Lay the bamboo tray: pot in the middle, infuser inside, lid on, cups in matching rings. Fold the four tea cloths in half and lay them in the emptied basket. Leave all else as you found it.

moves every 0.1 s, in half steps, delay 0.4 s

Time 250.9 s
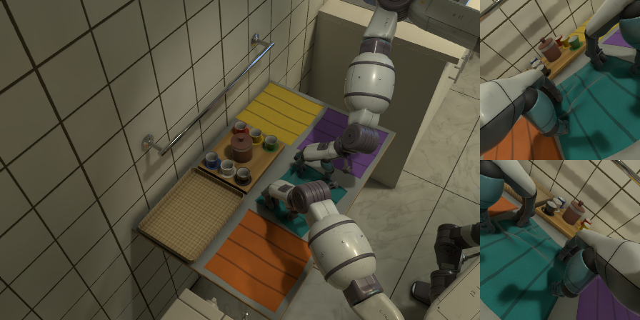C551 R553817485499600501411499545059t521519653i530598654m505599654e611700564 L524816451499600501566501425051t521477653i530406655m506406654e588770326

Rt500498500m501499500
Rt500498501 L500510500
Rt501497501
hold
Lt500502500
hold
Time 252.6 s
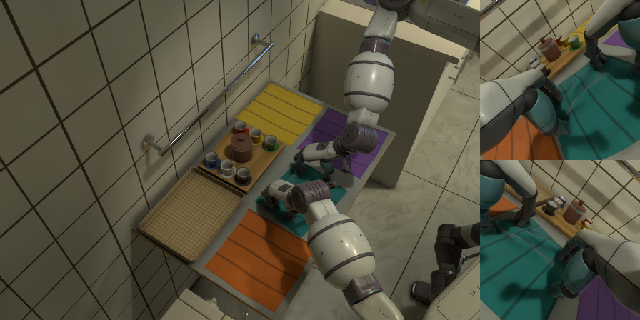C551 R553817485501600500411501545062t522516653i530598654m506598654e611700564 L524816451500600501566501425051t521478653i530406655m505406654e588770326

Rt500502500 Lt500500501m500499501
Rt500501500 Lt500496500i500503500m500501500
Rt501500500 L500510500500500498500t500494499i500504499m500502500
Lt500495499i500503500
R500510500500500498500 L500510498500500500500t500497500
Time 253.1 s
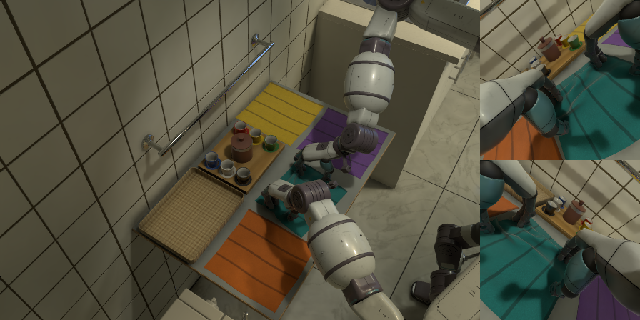C551 R553817485501600500411500545060t521518653i530598655m506598655e611700564 L524816451500600500566501425052t521478653i530406655m506406654e588770326

hold
R500508500500500498500 L500512498
Rt500499500i500501500 Lm500501500
R500510500 Lt500501500
Ri500501499 L500510500
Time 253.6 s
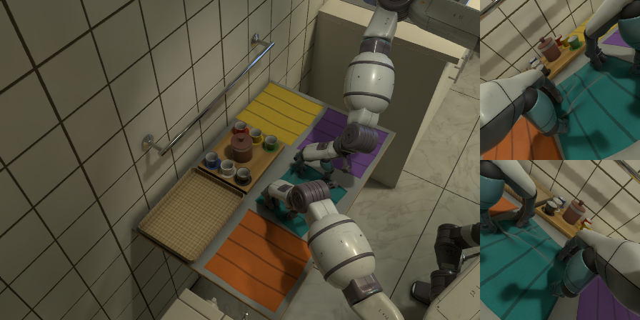C551 R553817485500600500411500545059t522518653i530598655m506598655e611700564 L524816451499600501566501425046t522475653i530409654m506407654e588770326

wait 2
Rt500499500
Lt500501500
Ri500499500 L500512498t500502500i500499500m500499500
Lt500506500i500495500m500496500
Lt500503500i500498500m500499500
Rt500498500m500501500 L500512498500500500500t500507501i500494501m500495501
Lt500506501i500495501m500498501
Lt500510501i500491500m500493501
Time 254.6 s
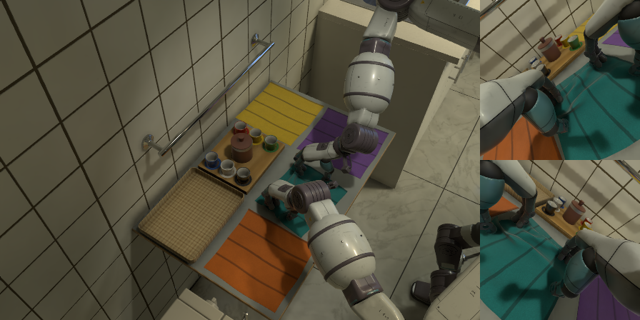C551 R553817485500600500411500545060t521518653i530598654m506598654e611700564 L524816451499600501566501425046t521475653i530409654m506408654e588770326

Lt500508501i500495500m500497501
Rm500501501 L500512500t500512501i500492500m500494501
Ri500500501 Li500499500
Lt500516501i500499500m500491501
Lt500514501i500503500m500494501
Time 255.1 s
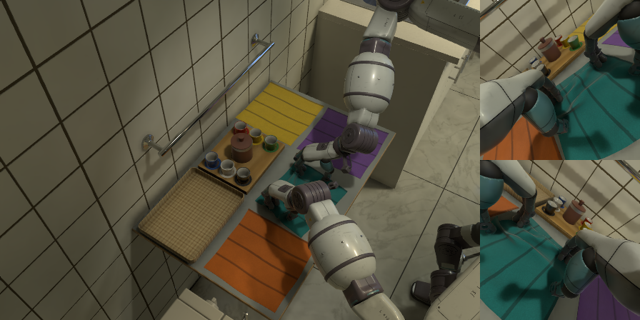C551 R553817485501600500411500545060t521518653i530598654m506598654e611700564 L524816450499600501566501425049t522475653i530406655m506405654e588770326

L500512498502500500500t500516500i500499500m500491500
Lt500518499i500495500m500489500
Ri500501500 Lt500521498i500491500m500486499
Lt500519498m500488499
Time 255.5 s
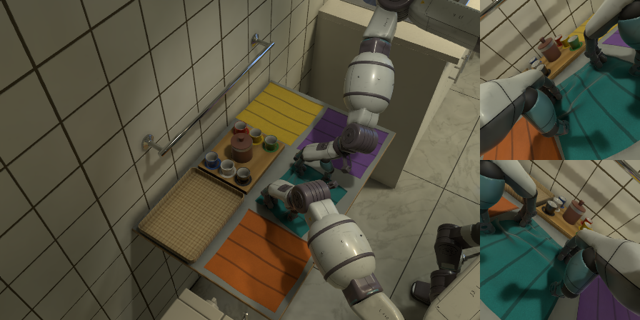C551 R553817485500600500411500545060t521518653i530598655m506598654e611700564 L524816451499600501566501425058t522480653i530400655m506402655e588770326

hold
Lt500499501i500502500m500499501
Lt500489502i500506500m500505501
Lt500482502i500509500m500507501
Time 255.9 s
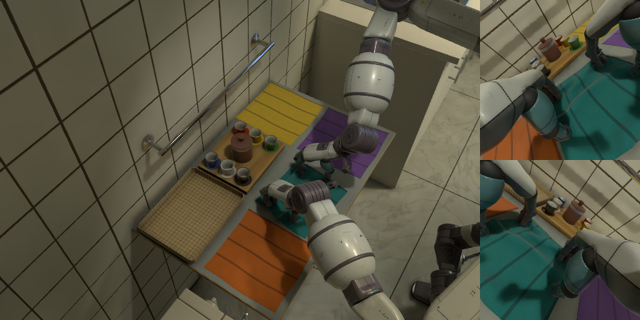C551 R553817485500600500411500545060t521517653i530598655m506598655e611700564 L524816451500600501566501425079t522494653i530396655m506394654e588770326

Lt500481501i500508500m500507500
Lm500506500
Ri500501499 Lt500484500i500505500m500505500
Lm500505500
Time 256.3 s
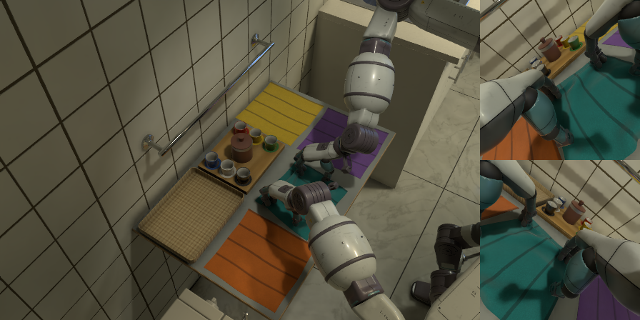C551 R553817485500600500411500545060t521517653i530598655m506598655e611700564 L524816451499600502566502425088t522501653i530396655m506389654e588770326

Lt500490500
Lt500489499i500504499m500504500
Ri500499500 Li500505499m500504500
Rt500499500 Lt500489499m500504500
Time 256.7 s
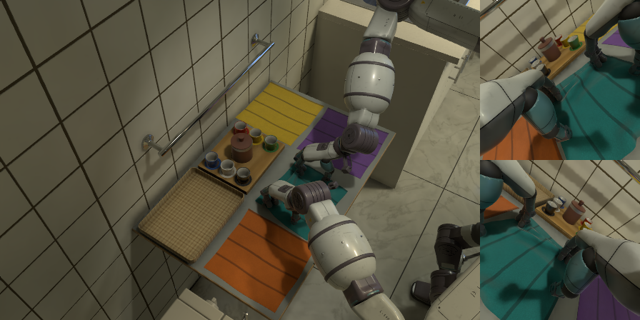C551 R553817485500600501411500545060t521518653i530598655m506598655e611700564 L524816450500600501566501425072t522492654i530403655m506396654e588770326

Lt501488500i500505500m500506500
hold
Lt500491500
Ri500500501 Lt500492499m500503500
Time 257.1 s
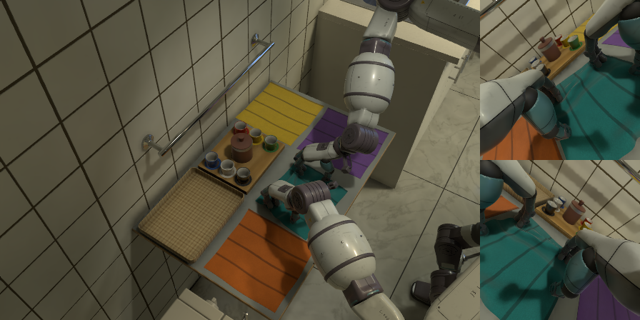C551 R553817485500600501411500545061t521518653i530599654m506598654e611700564 L524816450500600501566501425064t521487653i530407654m506400654e588770326

Lt500494499
Lt500495499i500499500
Lm500502500
Lt500496500
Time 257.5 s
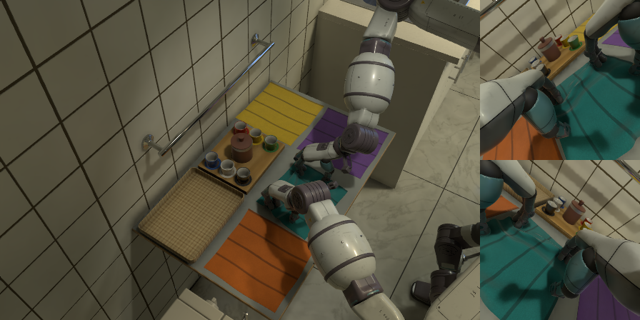C551 R553817485500600501411500545060t521518653i530598654m506598654e611700564 L524816450500600501566501425056t521484653i530412654m506405654e588770326

hold
Rt500500501 L498502500500500500500t500497500
L498498500
Ri500501500 L498496502i500499500m500501500
L498496502t500501500i500496500m500498500
L496498503t500504500i500491500m500493500
Lt500498500i500495500m500497500
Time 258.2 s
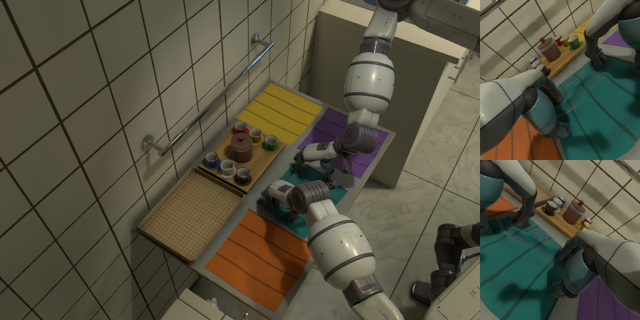C551 R553817485500600500411500545060t521517653i530598655m506598654e611700564 L524816450500600501566501425054t521483653i530411654m506406654e588770326

Rt501499499 Lt500501500i500494500m500496500
Lt500501500i500495500m500497500
Ri501502499
hold
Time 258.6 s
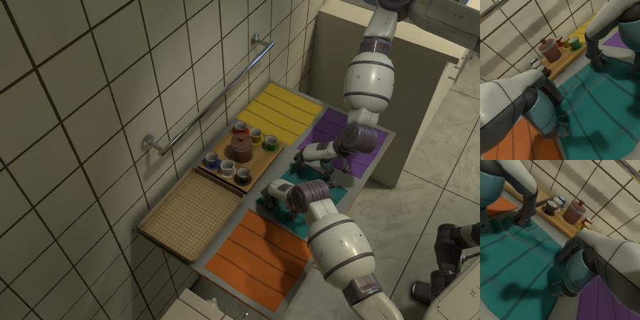C551 R553817485501600500411501545060t521518654i530598655m506598655e611700564 L523815451499600501566501425060t521484653i530405654m506403654e588770326

hold
Rt500501500i500500501 Lt500498500i500502500m500501500
Lt500497500i500501500
Lt500493500i500504500m500502500
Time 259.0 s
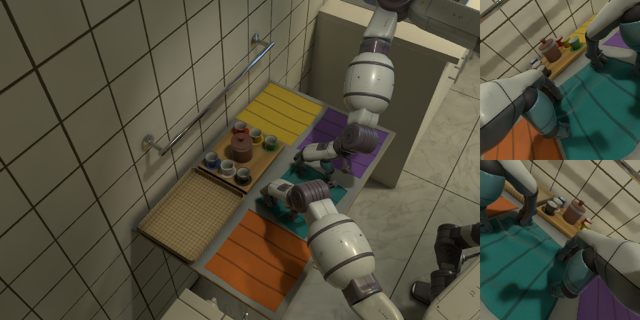C551 R553817485500600501411500545061t522517653i530598654m506598654e611700564 L523815451499600501566501425065t521485653i530399654m506399654e588770326

Ri499499500 Lt500499500i500502500m500502500
Ri499498500m500502501 Lt500496500i500503500
Lt500502500i500500501
hold
Rt500502501 Li500499500
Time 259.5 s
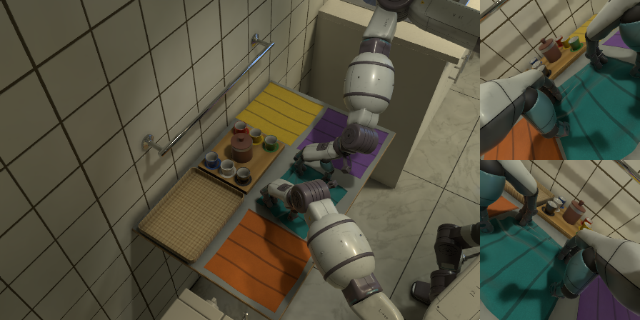C551 R553817485500600501411500545061t522517653i530599655m506598654e611700564 L523815451499600501566501425059t521481653i530401654m506400654e588770326

hold
Ri500498500
hold
Rt499501500i500500499
hold
Ri500501500
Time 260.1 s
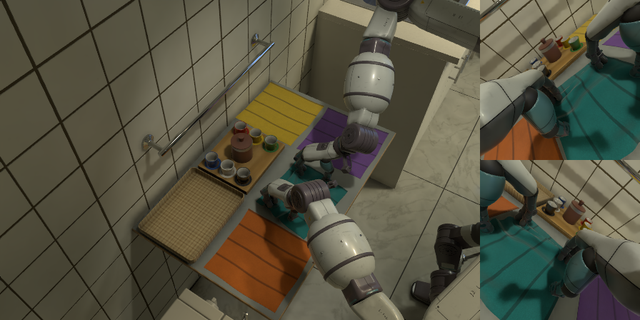C551 R553817485501600500411500545060t522518654i529598655m506598655e611700564 L523815451499600501566501425060t521482653i530402654m506401654e588770326

L498504502
Rt499501499m501502500
L498502500
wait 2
L500502500
Rm500501501 L500506500
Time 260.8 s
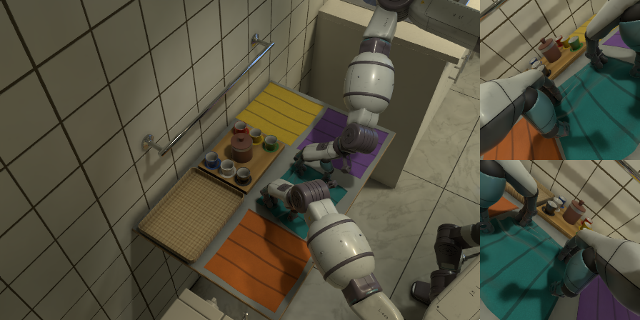C551 R553817485501600500411500545060t522518654i530598655m506599654e611700564 L523815451500600501566501425060t521482653i530402654m506401654e588770327

L498510500
L498510500
L500512500
hold
Ri501499500
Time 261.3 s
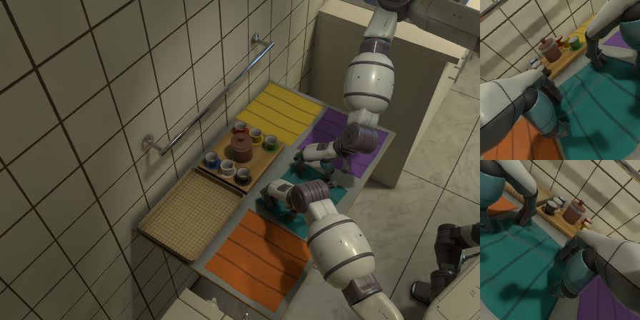C551 R553817485500600500411500546060t521518653i530598655m506599654e611700564 L523816451499600501566501425060t521482653i530402654m506402654e588770326

L498510500
hold
Rt499501501i500499500 Lt501500501
hold
Lm500500501
Rm500500501
Rt499500500i500501500
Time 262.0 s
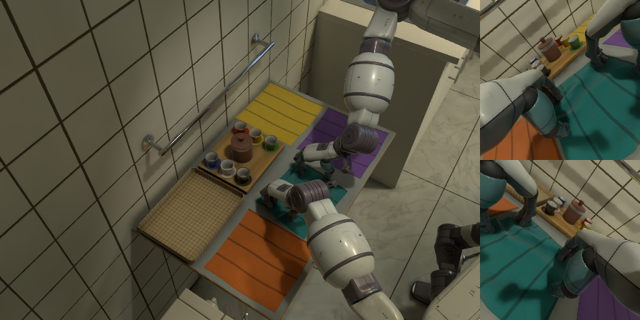C551 R553817485500600501411500546060t521518653i530598655m506599654e611700564 L523816451500600501566501425060t521482653i530402654m506402654e588771327

Lm500499500
L498500500500500500500
Rt499500499 L500494500
Rm499500501 L500486500
L500478498
L498476498t500498499i500502500m500503499
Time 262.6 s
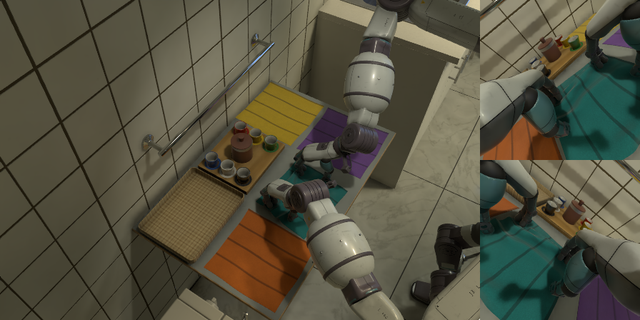C551 R553817485501600500411500545060t521518654i530598655m506598655e611700564 L523816451500600501566501425060t521482654i530402654m506402655e588771327

L498484500t500496499m500502499
Rm500501500 L498492502t499500500i500500501m500501500
Lt499499500i500501500
Rt501500500m500502500 Lt500495500i500504500m500502500
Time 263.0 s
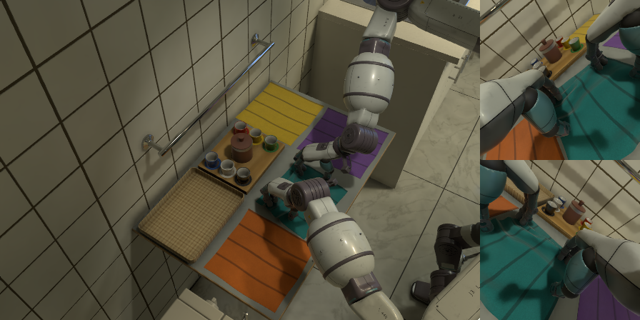C551 R553817485500600501411500545060t521518653i530598655m505598655e611700564 L523813451500600500566501425060t522482654i530402654m506401655e587770327

Lt500498500i500503500m500502500
Ri499500500m501501501 Li500501500m500501500
Lt500495500i500503500m500502500
Ri499499500 Lt500499500i500501500
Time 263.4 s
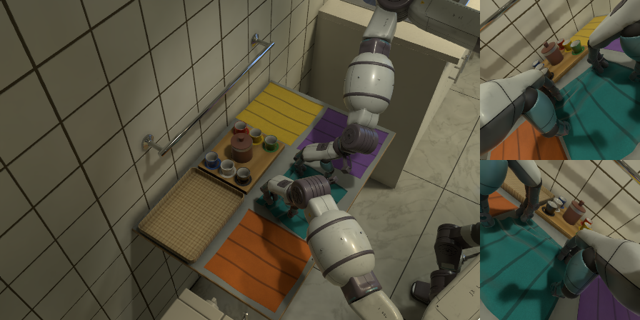C551 R553817485500600501411500545060t521518653i530598655m505598654e611700564 L523810451500600501566501425057t521481653i530403655m506403654e587769327

Lt500498500i500503500m500501500
Rt501500501m500502501 Lt500501500i500501500
Lt500499500i500502500m500503500
Lt500496499i500503499m500501500
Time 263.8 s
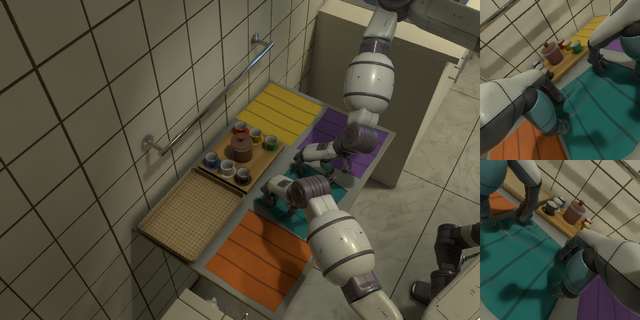C551 R553817485500600500411500545060t521518653i530599655m506598654e611700564 L523810451500600501566501425049t522476653i530407655m506405654e587769327

Rt501499500 Lt499500500i500501500
Lt500501500i500499500m500501500
Lt500501500i500499500m500502500
hold
Ri501501500
hold
Rt501498500
R500508500t500501500i500498500m500499500
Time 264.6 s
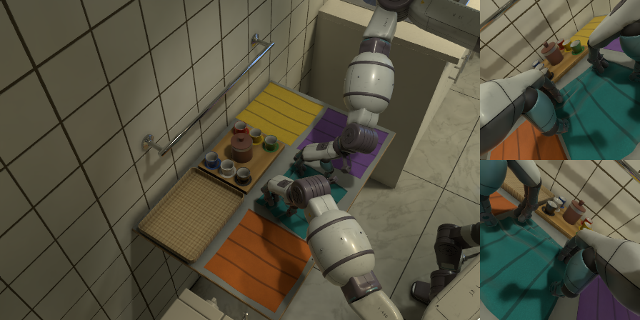C551 R553817485501600500411500545059t521518653i529598655m506598654e611700564 L523810451500600501566501425045t521475653i530409654m506409654e587769327

Rt500504500
Rt500507500i499495500m500498500
Rt501509499i500494499
Rt501509499m500497499
Rt501508499i500496500m500496500
Rt500506500i500497500m500495500
hold
Rt500505500i500497500m500495500
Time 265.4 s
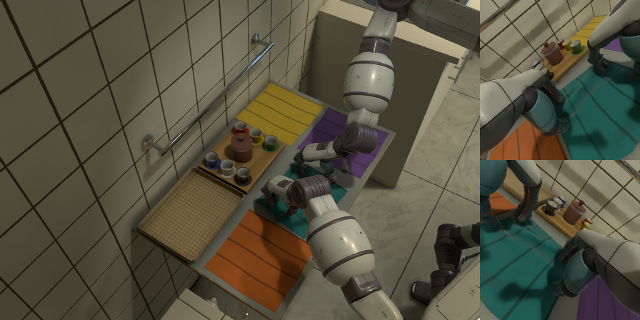C551 R553817485501600500411500545053t521522653i530594654m506598654e611700564 L523810451500600501566501425045t521475653i530409654m506409654e587769327

Rt500505499i500497500m500495500
R502508502t500506499i500497500m500495500
Ri500497499m500495499
Rt500504500i500497500m500495500
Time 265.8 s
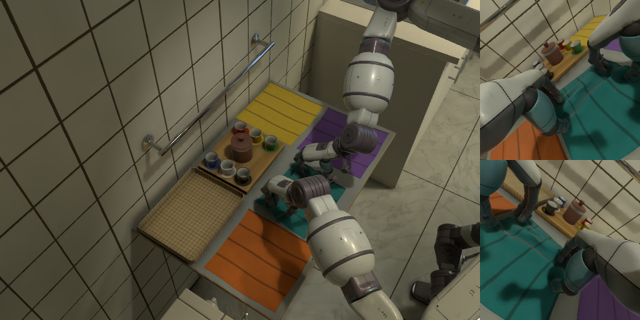C551 R553817485501600500411500545046t522527653i530591654m506595654e611700564 L523810451500600501566501425045t521475653i530409654m506409654e587769327

Rm500495500
Ri500498500m500496500
Rt500503500i500497500m500495500
Rt500504499m500494499
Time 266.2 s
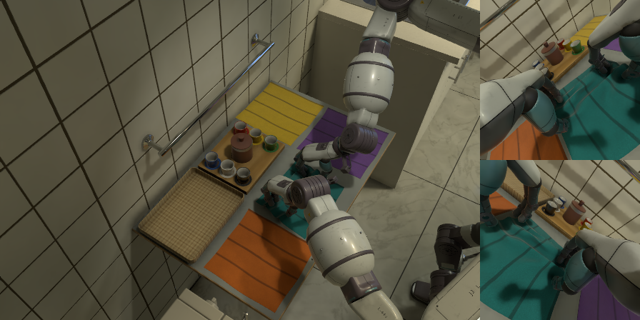C551 R553817485500600500411500545038t522532652i530587654m506593654e611700564 L523810451500600501566501425045t521475653i530409654m506409654e587769327

Ri500498500
Rt500504499i500498499m500495499
Rt500503500
R502508500i500497500m500498500
R502508500500500498500
